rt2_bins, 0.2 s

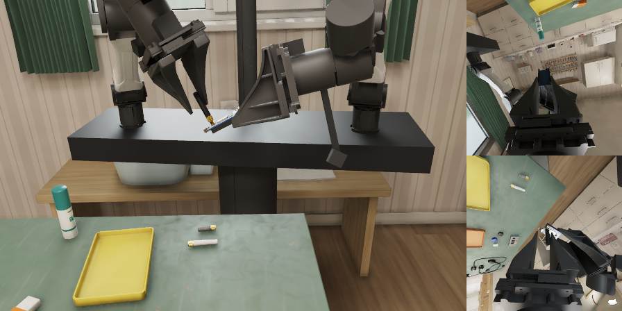R 446 -17 239, 13 51 -85, -58 74 36, 24. L 451 52 214, 8 -97 -23, 99 4 16, 25. Camera 1003 135 410, -90 -16 -41, -16 99 -4

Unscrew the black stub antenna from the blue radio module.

0 124 128 123 127 180 52 172 128 128 127 128 129 128 178
